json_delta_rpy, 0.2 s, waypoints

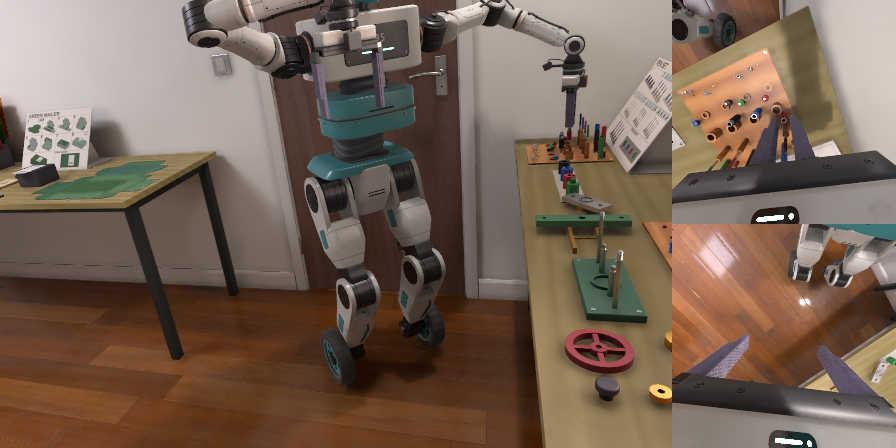R 388 -209 1076, 0 0 -100, 0 100 0, 128. L 159 726 823, 0 0 -100, -55 84 0, 22. Base. Camera 1389 -687 1264, -86 34 -39, 42 90 -13

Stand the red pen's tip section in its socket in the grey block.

{"right": {"position": {"x": 0.0, "y": 0.1, "z": 0.0}}, "left": {"position": {"x": 0.1, "y": 0.0, "z": -13.6}}, "base": {"forward": -0.2, "left": -0.1, "turn_left": 0.0}}
